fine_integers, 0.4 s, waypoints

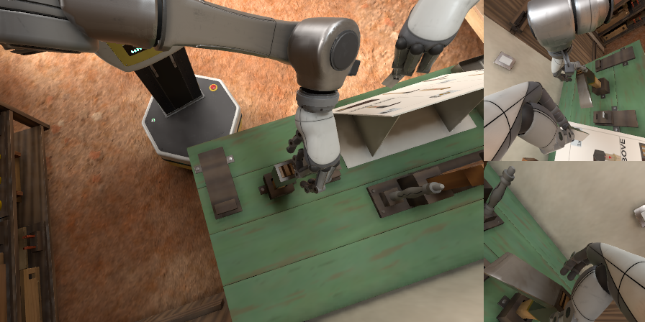R 647 128 207, -3 -29 -96, 98 -20 3, 64, tips 12 11 134, 26 91 135, 7 91 135, -11 44 69. L 607 353 309, 23 11 -97, -41 91 0, 0, tips 17 -42 134, 18 -57 136, 7 -49 68, -11 -47 60. Base. Camera 702 -28 692, -25 11 -96, 52 85 -4
64711,12813,20719,22674,18444,-3074,6371,1215,1118,13370,2556,9133,13538,675,9086,13495,-1116,4412,6859,60738,35349,30861,-6119,28197,831,0,1710,-4170,13399,1778,-5661,13561,696,-4911,6766,-1081,-4681,6041,0,0,0

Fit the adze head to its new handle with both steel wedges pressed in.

61933,6310,23719,20151,21456,-2459,6449,1234,1046,13363,2550,9172,13518,668,9136,13480,-1121,4395,7032,61745,31228,29861,-4811,28424,498,52,2093,-7235,11931,2472,-2484,11777,696,-4866,6786,-1079,-4617,6052,24,3,0
